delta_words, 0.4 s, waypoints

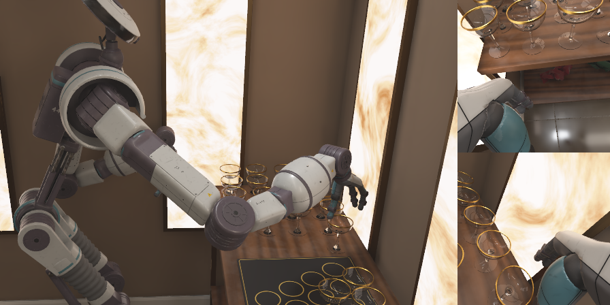R 429 840 1584, -1 100 0, 79 0 62, 119, tips 22 -12 152, 30 128 154, 5 128 154. L -195 986 1907, -31 87 -39, -81 -46 -37, 119, tips 21 14 152, 30 -130 154, 6 -130 154. Base. Camera 1732, 1 38 93, 100 -4 0

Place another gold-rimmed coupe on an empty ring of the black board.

R right 1 down 29 away 26 ccw 2 tipright 1 close 1t500500500i500500500m500500500 L right 0 tipright 1i500500500m500500500 B500500500
